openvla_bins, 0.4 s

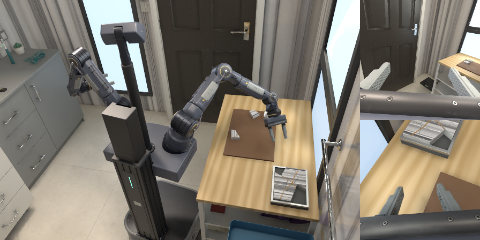R 548 99 1685, 23 97 -2, -97 23 -11, 62. L -447 -258 1923, 86 -34 39, 51 49 -71, 110. Base. Camera 2060, -10 -76 -64

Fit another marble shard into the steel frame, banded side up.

125 77 190 122 108 111 143 128 128 128 128 128 128 255 128 128 128
